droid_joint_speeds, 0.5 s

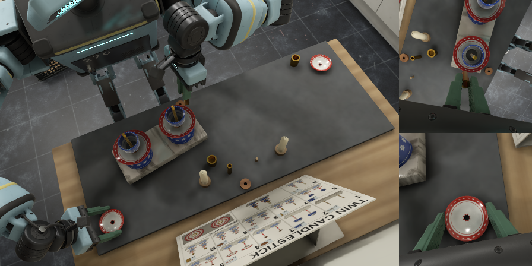R joints 124 36 -106 66 -41 68 -84, 617 -172 32, -11 63 -77, 98 18 0, 68. L joints 136 40 -70 110 -69 103 -4, 442 149 250, 4 -16 -99, -98 -18 -1, 13. Torso joints 339. Base. Camera 886 70 916, -43 9 -90, 37 92 -8

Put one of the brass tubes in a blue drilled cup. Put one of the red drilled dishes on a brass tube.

[0.00, 0.00, 0.00, 0.00, 0.00, 0.00, 0.00, 0.47, 0.04, -0.09, 0.01, -0.01, 0.03, -0.01, 0.12, 1.00, 0.000, 0.000, 0.000, 0.000]
